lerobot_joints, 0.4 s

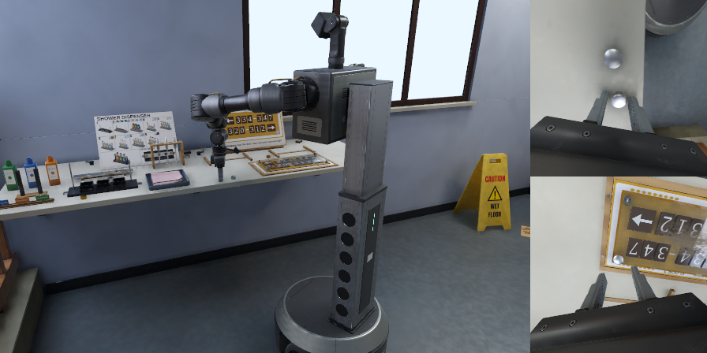R joints 99 62 -114 122 -74 -5 153, 405 -399 123, 0 1 -100, 7 100 1, 43. L joints 81 26 -109 86 -67 -6 16, 536 220 14, 0 1 -100, -72 70 0, 36. Torso joints 811. Base. Camera -792 1357 646, 63 -70 -34, -74 -67 -1
{"right_j1.pos": 98.8, "right_j2.pos": 61.9, "right_j3.pos": -113.9, "right_j4.pos": 122.0, "right_j5.pos": -73.9, "right_j6.pos": -4.7, "right_j7.pos": 152.7, "right_grip.pos": 39, "left_j1.pos": 81.4, "left_j2.pos": 25.6, "left_j3.pos": -108.7, "left_j4.pos": 85.8, "left_j5.pos": -67.4, "left_j6.pos": -6.4, "left_j7.pos": 16.1, "left_grip.pos": 33, "t1.pos": 810.7, "forward.pos": 0.0, "left.pos": 0.0, "turn_left.pos": 0.0}

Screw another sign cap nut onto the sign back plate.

{"right_j1.pos": 98.8, "right_j2.pos": 61.9, "right_j3.pos": -113.9, "right_j4.pos": 122.0, "right_j5.pos": -73.9, "right_j6.pos": -4.7, "right_j7.pos": 152.7, "right_grip.pos": 39, "left_j1.pos": 81.9, "left_j2.pos": 25.9, "left_j3.pos": -108.4, "left_j4.pos": 86.7, "left_j5.pos": -67.9, "left_j6.pos": -6.3, "left_j7.pos": 16.7, "left_grip.pos": 13, "t1.pos": 810.8, "forward.pos": 0.0, "left.pos": 0.0, "turn_left.pos": 0.0}
